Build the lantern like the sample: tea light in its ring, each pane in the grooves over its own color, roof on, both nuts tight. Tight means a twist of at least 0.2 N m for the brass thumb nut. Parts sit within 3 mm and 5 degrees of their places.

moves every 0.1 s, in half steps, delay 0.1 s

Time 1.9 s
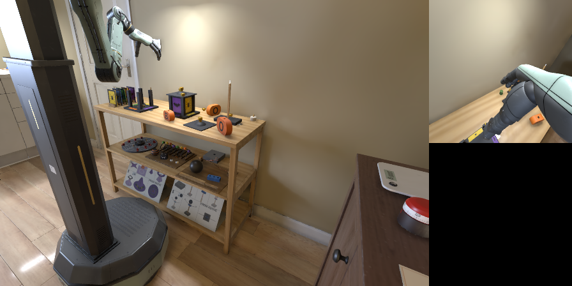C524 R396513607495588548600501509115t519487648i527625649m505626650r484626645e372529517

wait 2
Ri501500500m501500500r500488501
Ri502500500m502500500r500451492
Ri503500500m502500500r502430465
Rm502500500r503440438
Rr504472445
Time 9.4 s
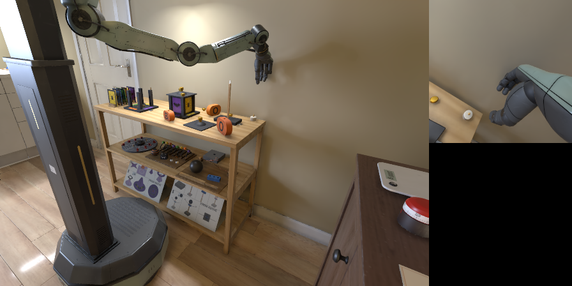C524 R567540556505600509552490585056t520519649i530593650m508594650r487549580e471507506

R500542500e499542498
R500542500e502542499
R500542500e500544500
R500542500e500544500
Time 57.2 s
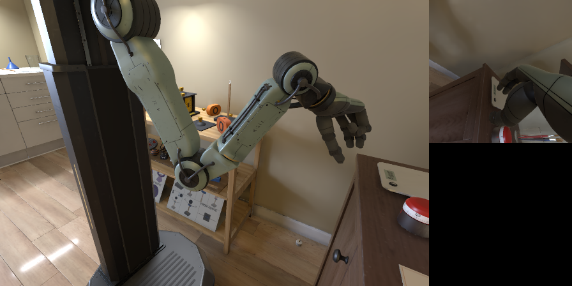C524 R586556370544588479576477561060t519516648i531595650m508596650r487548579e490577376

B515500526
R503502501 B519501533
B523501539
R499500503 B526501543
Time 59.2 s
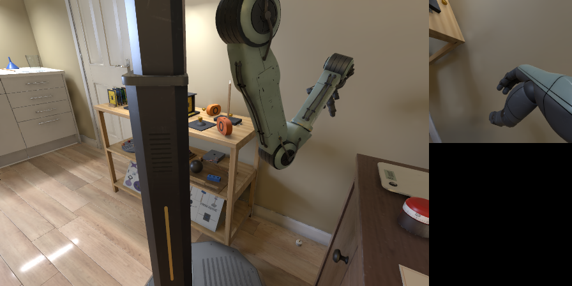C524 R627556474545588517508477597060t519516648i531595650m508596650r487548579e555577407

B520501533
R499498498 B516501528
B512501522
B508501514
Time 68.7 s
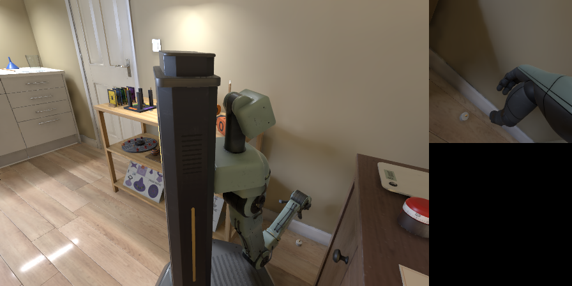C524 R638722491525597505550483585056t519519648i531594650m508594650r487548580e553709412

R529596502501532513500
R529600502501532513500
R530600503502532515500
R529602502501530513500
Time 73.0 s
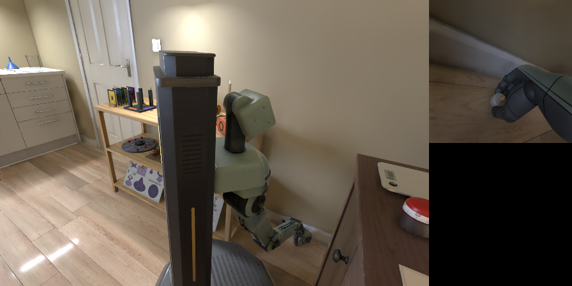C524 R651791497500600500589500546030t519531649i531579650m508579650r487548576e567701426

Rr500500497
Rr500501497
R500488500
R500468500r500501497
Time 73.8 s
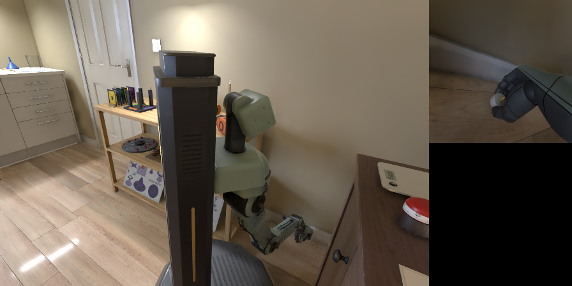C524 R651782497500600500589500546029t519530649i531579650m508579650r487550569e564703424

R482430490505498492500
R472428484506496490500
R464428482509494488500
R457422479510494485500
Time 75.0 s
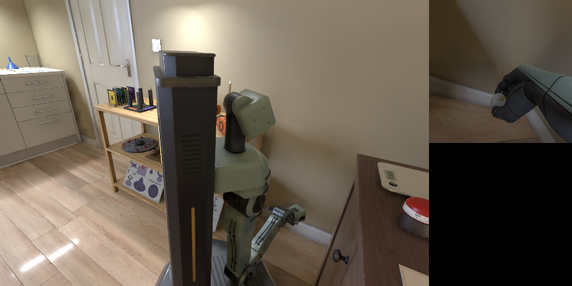C524 R628729484532592522575461553029t519530649i531578650m508579650r486551567e531714395

R476456486506496490500
R487476494
hold
hold
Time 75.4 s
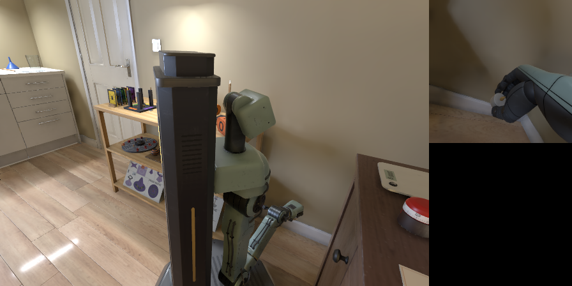C524 R622719481538588528570453553029t519530649i531578650m508579650r486551567e526714389

Rt504517496r500501500
hold
R500496500
R500490500e499490498
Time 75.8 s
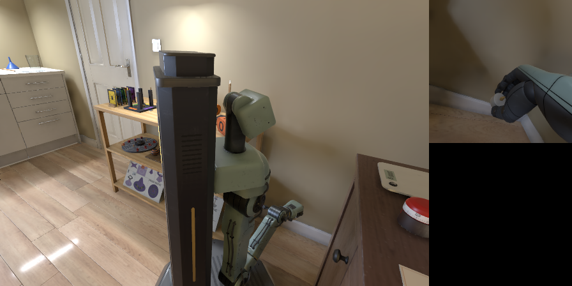C524 R622719482537588528570453554030t520530649i531579650m508579650r486551567e526714390

R500482500e499480498
R500476500e499474498
R500470500e499470498
R500464500e499462498
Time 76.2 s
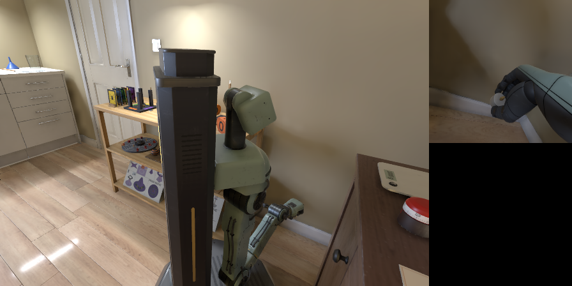C524 R622715482537588528570453554030t520530649i531579650m508579650r486552567e526711390

R500458500t501517496e500458500
R500452500e501458502
R500448500e502458503
R500452500e501458502
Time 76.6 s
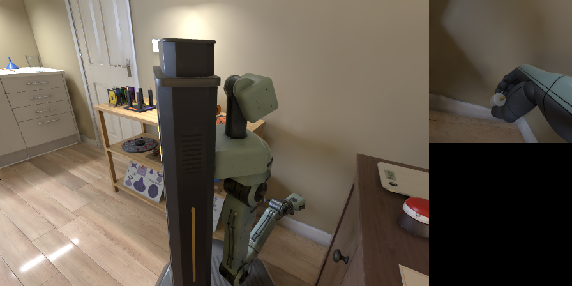C524 R622706482537588528570453553029t520530649i531579650m508579650r486552567e526702390

R500456500e500458500
R500458500e499458498
R500458500e499458498
R500460500e499458498
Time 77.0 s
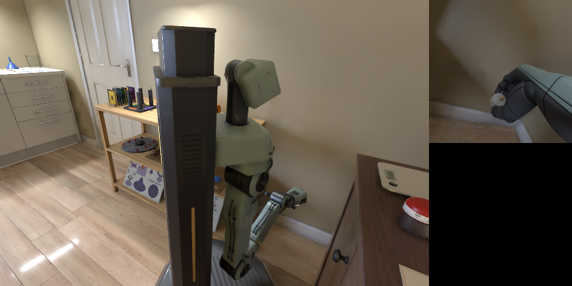C524 R622695482537588528570453553029t520530649i531579650m508579650r486552567e526692390

R500458500e499458498
R500456500e499458498
R500460500e499458498
R500458500e499458498
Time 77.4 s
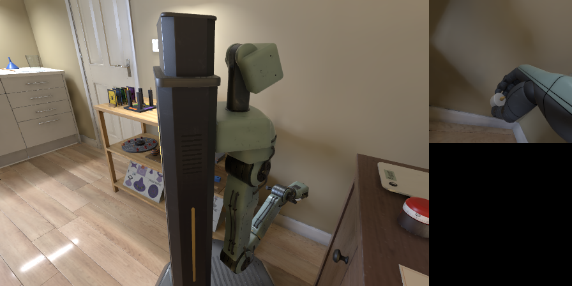C524 R622686482537588528570453553029t520530649i531579650m508579650r486552567e526683390

R500456500e500458500
R500456500e499458498
R500458500e499458498
R500460500e499458498
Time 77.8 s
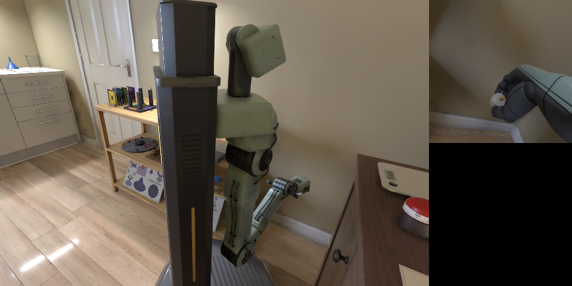C524 R622676482537588528570453553029t520530649i531579650m508579650r486552567e526674390

R500456500e500458500
R500458500e499458498
R500458500e499458498
R500460500e499458498
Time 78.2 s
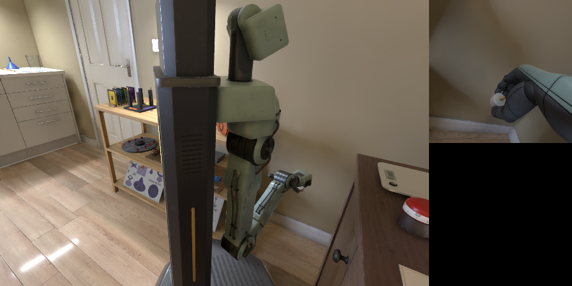C524 R622667482537588528570453553029t520530649i531579650m508579650r486552567e526664390

R500458500e499458498
R500456500e499458498
R500456500e499458498
R500458500e499458498
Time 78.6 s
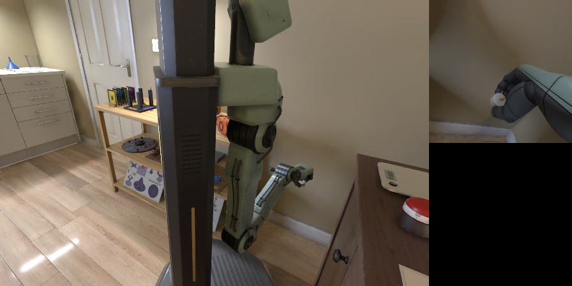C524 R622658482537588528570453554029t520530649i531579650m508579650r486552567e526655390

R500460500e499458498
R500458500e499458498
R500456500e500458500
R500456500e500458500
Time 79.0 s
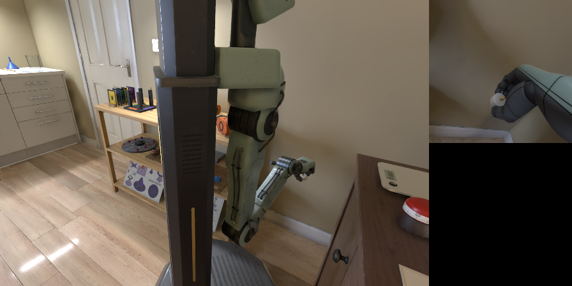C524 R622648482537588528570453554029t520530649i531579650m508579650r486552567e526645390

R500458500e499458498
R500458500e499458498
R500460500e499458498
R500460500e499458498
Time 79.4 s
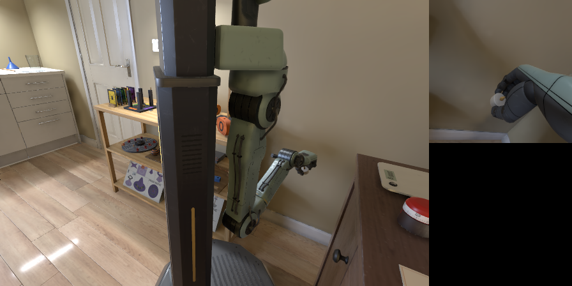C524 R622639482537588528570453554029t520530649i531579650m508579650r486552567e526636390

R500464500e496458498
R500470500e495460496
R500476500e496470498
R500482500e499482498
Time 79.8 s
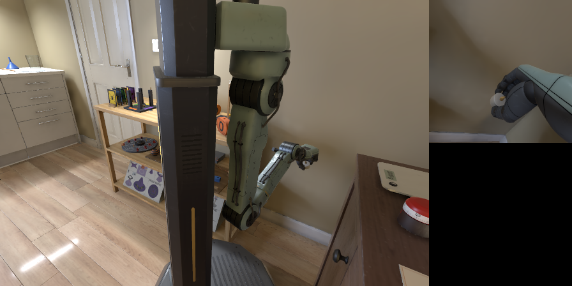C524 R622631482537589528571454554029t520530649i531579650m508579650r486552567e526627390

R500490500e500492500
hold
hold
hold
R500494500
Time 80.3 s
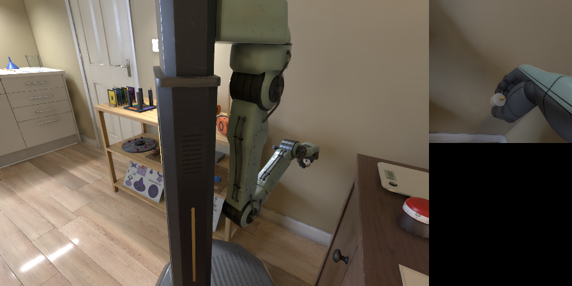C524 R622629482537589528571453554029t520530649i531579650m508579650r486552567e526624389

R500488500e500490500
R500482500e499482498
R500476500e499474498
R500470500e500470500
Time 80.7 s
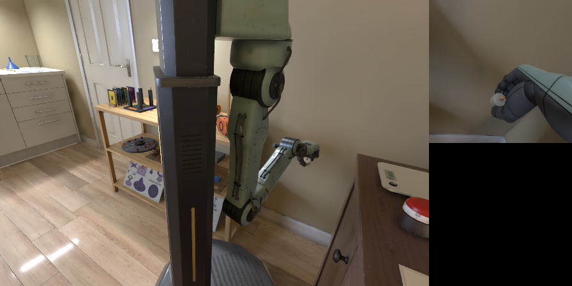C524 R622626482537588528570453554029t520530649i531579650m508579650r486552567e526622389

R500462500e500464500
R500456500e500460500
R500450500e501458502
R500448500e502458503
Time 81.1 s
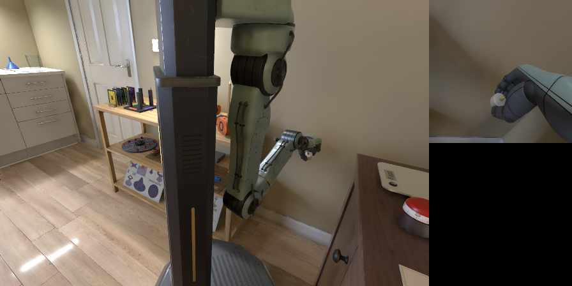C524 R622617482537588528570453553029t520530649i531579650m508579650r486552567e526614390

R500454500e501458502
R500456500e500458500
R500458500e499458498
R500460500e499458498
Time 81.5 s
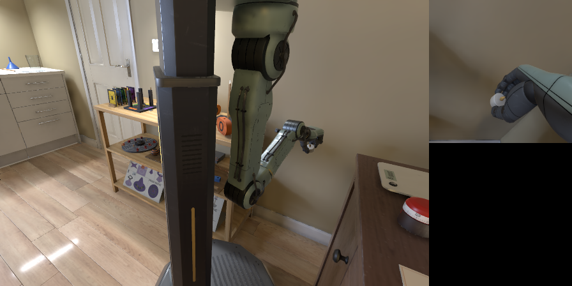C524 R622607482537588528570453553029t520530649i531579650m508579650r486552567e526605390

R500460500e499458498
R500458500e499458498
R500456500e500458500
R500458500e499458498
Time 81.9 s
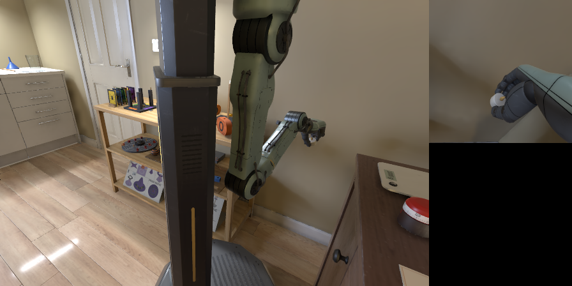C524 R622597482537588528570453554029t520530649i531579650m508579650r486552567e526596390

R500458500e499458498
R500456500e500458500
R500458500e500458500
R500456500e500458500
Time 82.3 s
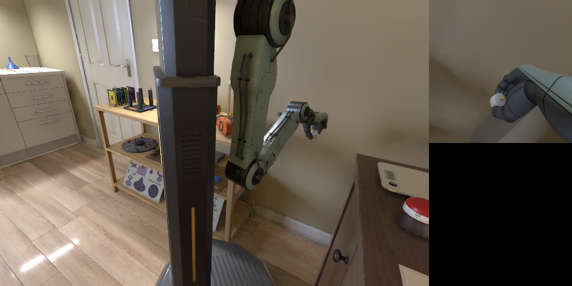C524 R622588482537588528570453553029t520530649i531579650m508579650r486552567e526586390

R500458500e499458498
R500460500e499458498
R500458500e499458498
R500454500e500458500
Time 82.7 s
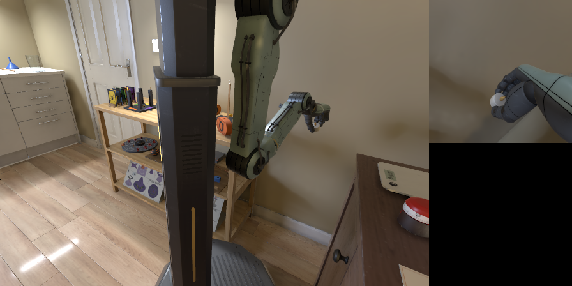C524 R622579482537589528570453554029t520530649i531579650m508579650r486552567e526577390

R500458500e499458498
R500458500e499458498
R500458500e499458498
R500456500e500458500
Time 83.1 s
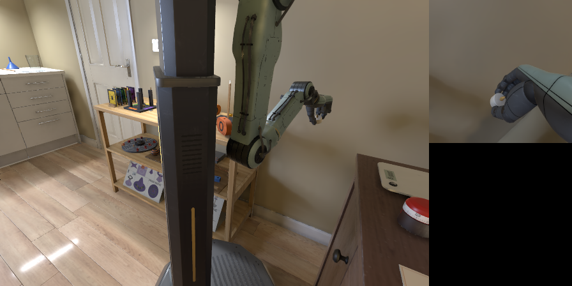C524 R622569482537588528570453553029t520530649i531579650m508579650r486552567e526567390

R500458500e499458498
R500458500e499458498
R500458500t500517496m500494498e499458498
R500456500e500458500
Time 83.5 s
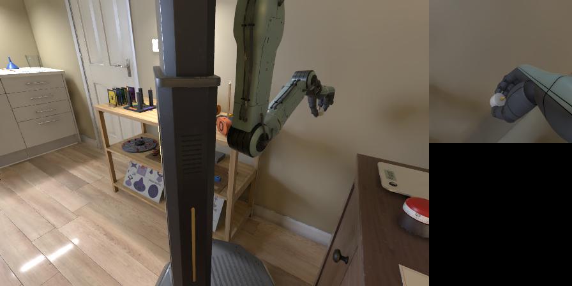C524 R622560482537588528570453554029t520530649i531579650m508579650r486552567e526558390

R500456500e500458500
R500458500e499458498
R500458500e499458498
R500458500e499458498
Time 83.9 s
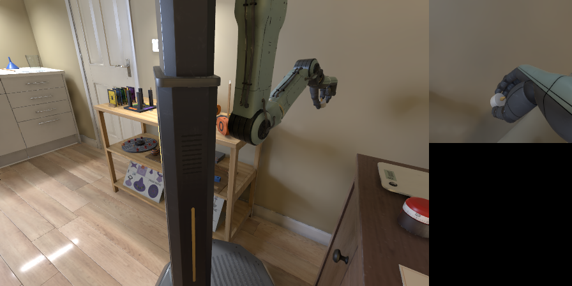C524 R622550482537588528570453554029t518530649i531578650m508579650r486552567e526549390

R500458500e499458498
R500462500t503517496e496458498
R500470500e495458496
R500476500e495468496
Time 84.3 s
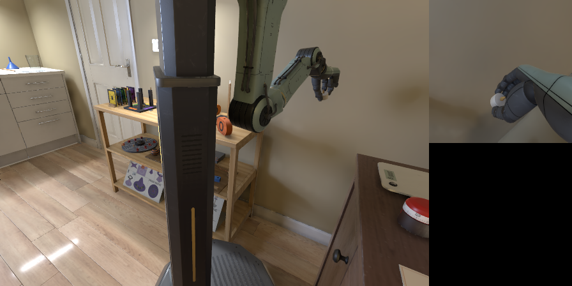C524 R622542482537588528570453554029t519530649i531578650m508579650r486552567e526539390

R500482500e498480497
R500490500
hold
R500496500
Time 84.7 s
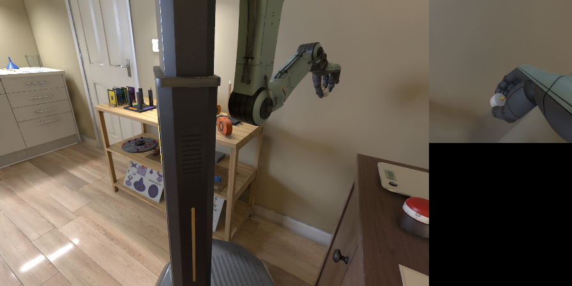C524 R622539482537589528571454554029t519530649i531578650m508579650r486552567e526534389

hold
hold
hold
B499500498
B496500494
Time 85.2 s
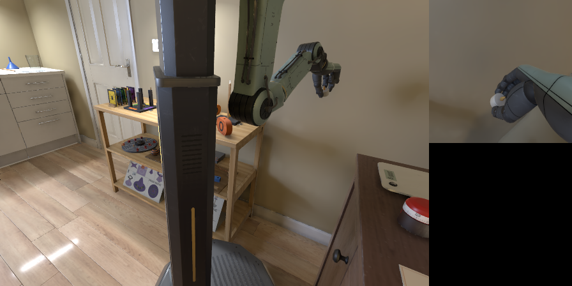C524 R622539482537589528571453553029t519530649i531578650m508579650r486552567e526534390

B492500487
B487500481
B482500476
R499498498 B477500471
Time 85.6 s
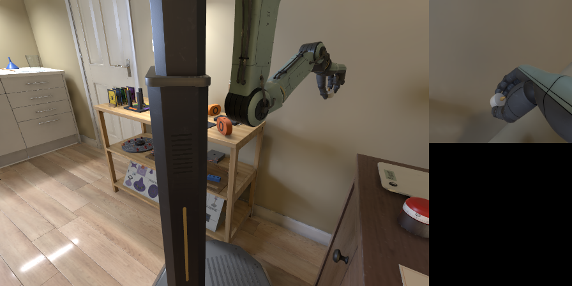C524 R624539473539589525574454549029t519530649i531578650m508579650r486552567e523534388

R499498498 B474500465
B471500460
B468501454
R499500498 B466501449
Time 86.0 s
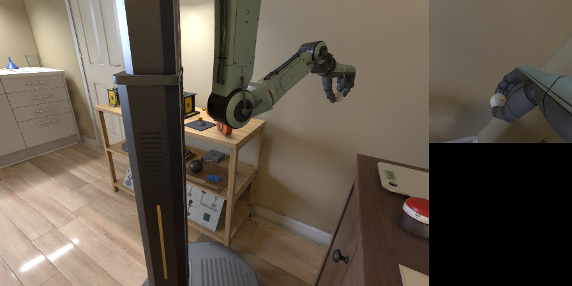C524 R623539454542589520580454538029t519530649i531578650m508579650r486552567e512534384

B464501446
B462501442
R500498500 B461501439
B461501437
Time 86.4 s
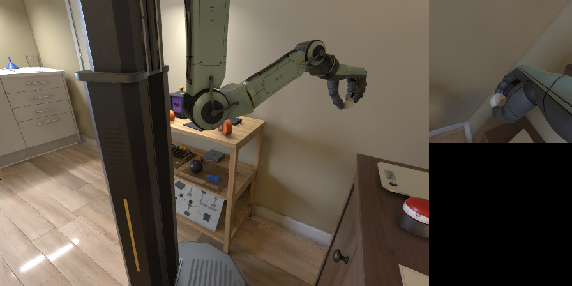C524 R617539429545589512586453523029t519530649i531578650m508579650r486552567e495534381

B462501437
B463501437
Rt504517496 B464501439
B465501442
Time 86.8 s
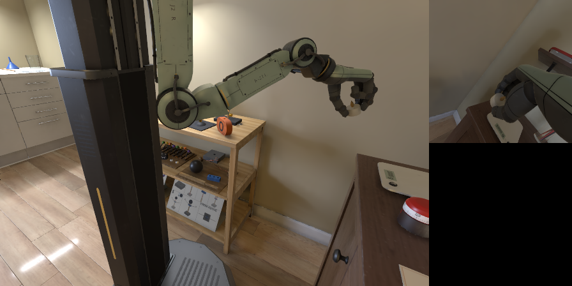C524 R606539404546588503588453506029t519530649i531578650m508579650r486552567e477534381

B468501445
B471501450
B475501456
R503502501 B479500464
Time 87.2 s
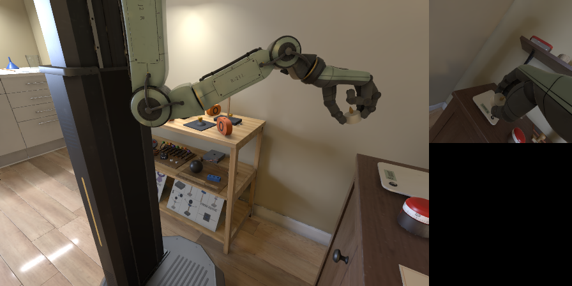C524 R594538386546588495588453492030t520530649i531579650m508579650r486552567e462534383

B483500470
B487500476
R501500502 B492500484
B497500493
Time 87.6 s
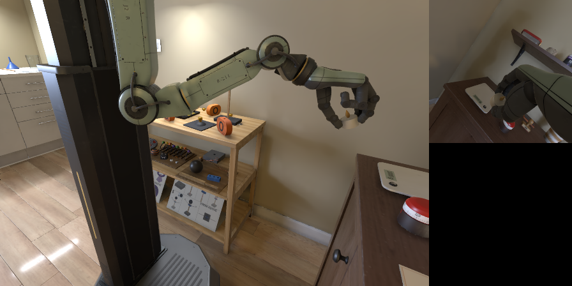C524 R587539378546588491587453485030t520530649i531579650m508579650r486552567e454534386

R503500501t501517496 B497500497
B493500498
B487500499
B481500500
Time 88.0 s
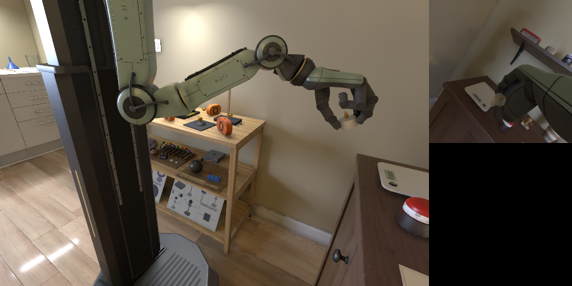C524 R586539378545589491587454484029t520530649i531579650m508579650r486552567e453534387

B474500501
B469500501
B464500502
B460500501
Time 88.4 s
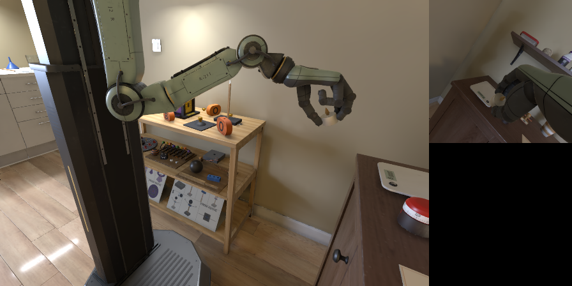C524 R575539384546589491587454484029t520530649i531579650m508579650r486552567e444534392

B455500501
B451500501
B448500501
B444500500
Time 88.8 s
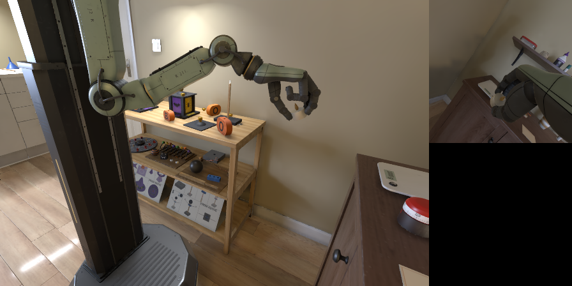C524 R558539395546589491587454484029t520530649i531579650m508579650r486552567e427534403

B441500500
B439500500
B438500500
B436500500
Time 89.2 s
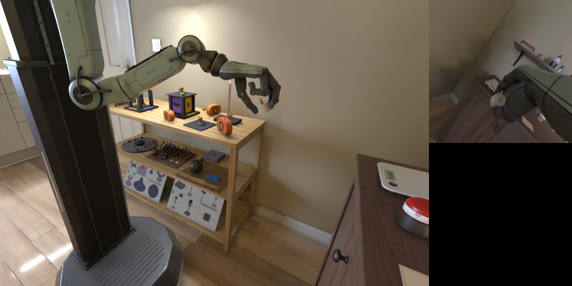C524 R535539409546589491587453484029t520530649i531579650m508579650r486552567e405534416

B435500500
B435500500
B436500500
R500500500 B436500500
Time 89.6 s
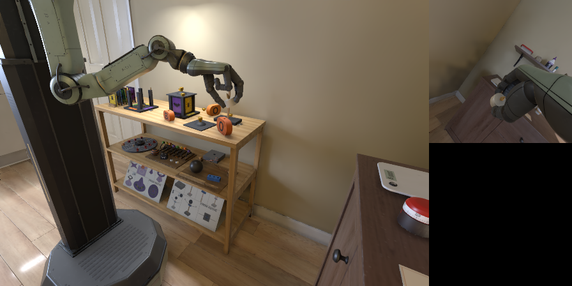C524 R511538424546588491587453484029t520530649i531579650m508579650r486552567e381534431

B437500500
B440500500
B443500500
B445500500
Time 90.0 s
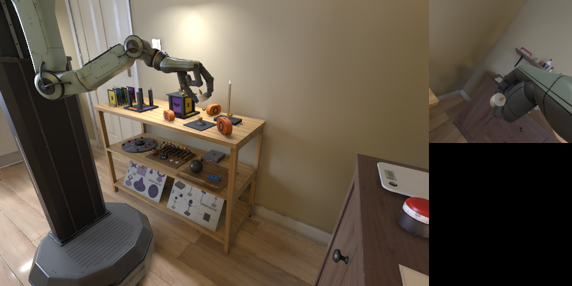C524 R488538438546588491587453484029t520530649i531579650m508579650r486552567e357534446

B448500500
B452500499
B457500499
B462500500
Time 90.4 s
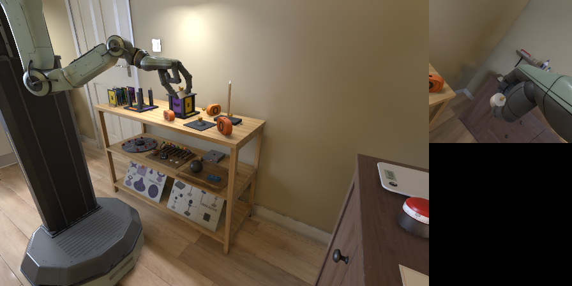C524 R468538450546588491587453484029t520530649i531579650m508579650r486552567e338534458

B466500500
B471500500
B477500500
B483500500
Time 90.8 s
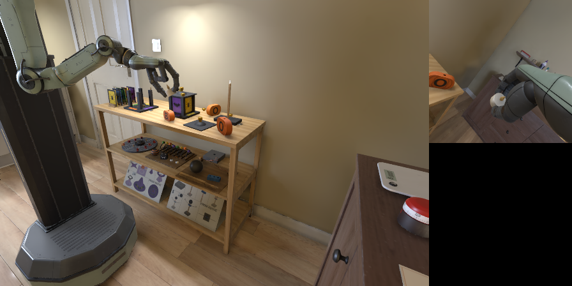C524 R456538457546588491587453484029t520530649i531579650m508579650r486552567e325534466

B488500500
hold
B499500501
B501500504
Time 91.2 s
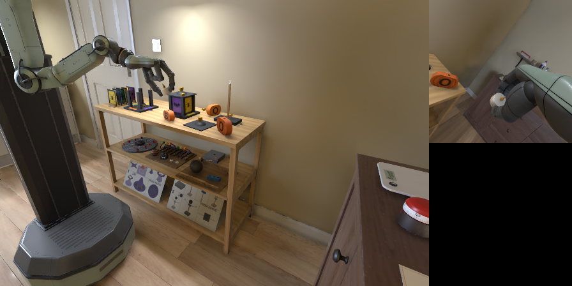C524 R453538460546588491587453484029t520530649i531579650m508579650r486552567e320534469

B502500510
B503500516
B504500521
R501500502 B504500526
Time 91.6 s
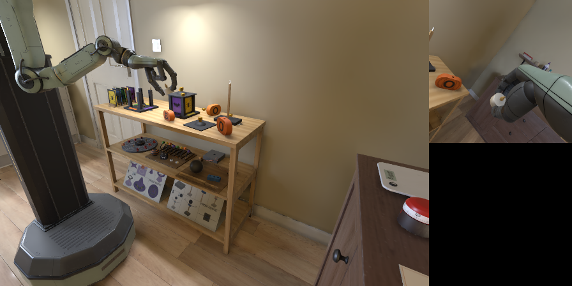C524 R454539464546588493588453487029t520530649i531579650m508579650r486552567e321534469

B505500531
B506500536
B507500540
B508500544
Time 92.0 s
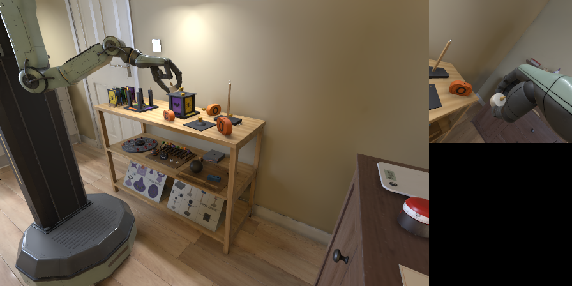C524 R457539478547588497588453496029t520530649i531579650m508579650r486552567e324534469

B509500549
B509500553
R499500503 B509500556
B510500558
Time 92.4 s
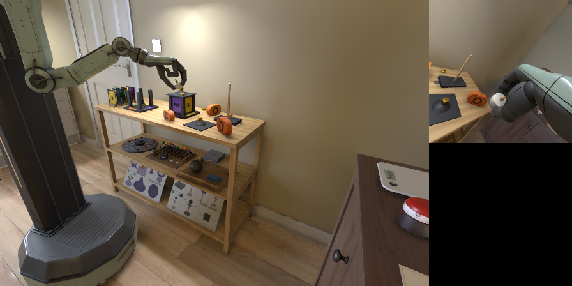C524 R459539499546589504588453510029t520530649i531579650m508579650r486552567e329534470

B511501561
B511501564
B511501566
B512501567
